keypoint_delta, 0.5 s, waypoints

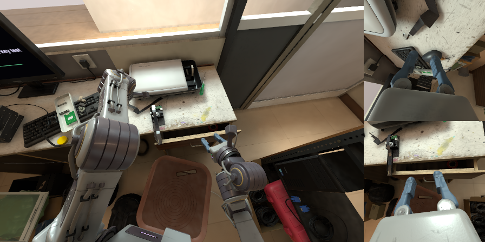R 107 432 145, -27 64 72, 93 0 36, 36. L -270 467 336, -41 90 17, -9 15 -98, 26. Base. Camera 1326, 0 89 46, 100 0 0

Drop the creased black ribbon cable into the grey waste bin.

R500500500500500500500500500 L528585536438459512474486501 B500500500
